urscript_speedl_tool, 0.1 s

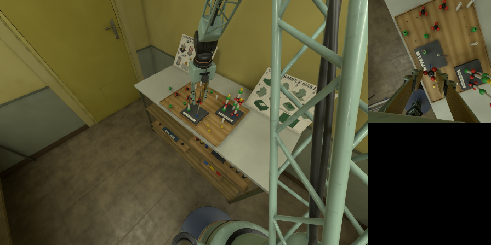R 91 584 618, 0 100 0, 96 0 27, 45. Base. Camera 784, 0 80 60, 100 0 0

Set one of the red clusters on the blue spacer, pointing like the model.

speedl(in_tool([0.002, -0.001, 0.149, 0.00, 0.00, 0.00]), a=5)
rq_move(194)
set_base([0.000, 0.000, 0.00])
